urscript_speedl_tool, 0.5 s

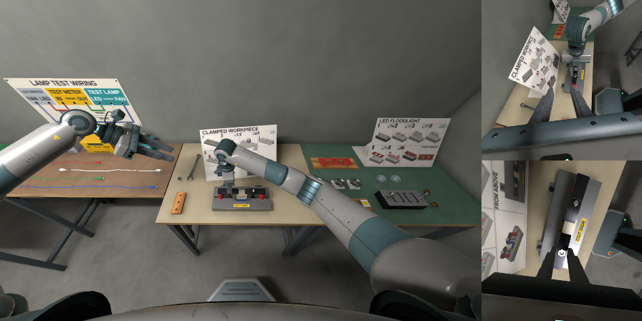R -54 676 421, 0 100 0, 11 0 -99, 28. L -273 447 433, 67 71 22, 31 1 -95, 42. Base. Head 0 48. Camera 793, 0 75 67, 100 0 0

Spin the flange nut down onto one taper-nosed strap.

speedl(in_tool([-0.001, 0.002, 0.004, 0.00, 0.00, -0.34]), a=5) # right
rq_move(199) # right
speedl(in_tool([0.000, 0.000, 0.000, 0.00, 0.00, 0.00]), a=5) # left
rq_move(172) # left
set_base([0.000, 0.000, 0.000])
set_head([0.00, 0.00])
